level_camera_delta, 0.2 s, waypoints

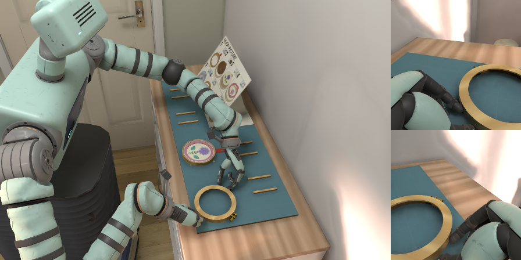R 12 860 570, 34 77 54, 77 10 -63, 10, tips 13 24 105, 12 56 106, 5 37 63. L 101 861 682, -45 77 -44, -78 -11 62, 10, tips 13 -24 104, 12 -56 106, 5 -37 62. Base. Camera 884, 1 68 73, 100 -1 0

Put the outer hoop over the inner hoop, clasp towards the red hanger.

R501494503503499498499t500500500i500500499m500500500 L497493498497500503499t500500501i500500500m500500500 B500500500
